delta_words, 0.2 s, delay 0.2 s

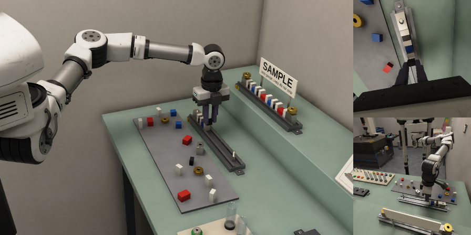R 118 681 1110, 1 100 0, 93 -1 38, 19. Base. Camera 751, 1 52 85, 100 -1 0

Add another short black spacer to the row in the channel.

R down 29 away 1 close 8 B500500500
